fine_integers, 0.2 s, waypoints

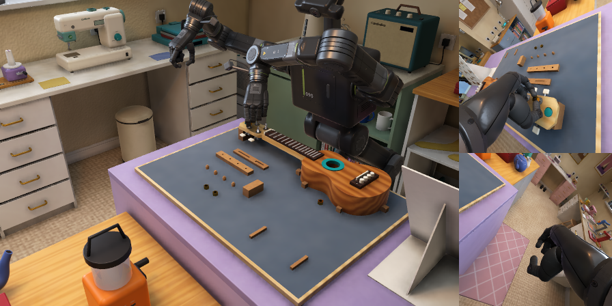R 424 -386 179, 0 0 -100, 100 0 0, 10, tips 18 29 107, 18 65 107, 6 44 74, -10 40 66, -22 39 59. L 426 -11 81, 4 3 -100, -76 -65 -5, 3, tips 18 -34 106, 19 -58 108, 7 -45 62, -10 -43 56, -22 -41 51. Base. Camera 1245 870 686, -55 -66 -51, -77 64 -1
42403,-38561,17862,-22155,-22261,-22,995,1762,2936,10664,1752,6505,10740,649,4359,7383,-995,3997,6575,-2151,3944,5926,42597,-1147,8086,-28151,12961,-305,254,1757,-3394,10582,1885,-5829,10795,670,-4466,6242,-994,-4252,5614,-2154,-4135,5111,0,0,0

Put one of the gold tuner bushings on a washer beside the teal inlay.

42413,-38558,17856,-22154,-22262,-23,1053,1769,2888,10598,1744,6479,10738,647,4382,7345,-999,3988,6573,-2124,3941,5865,42539,-1141,7505,-28147,12965,-303,37,1957,-3894,10382,1963,-5257,10522,670,-4468,6234,-1044,-4204,5657,-2092,-4083,5141,13,4,2
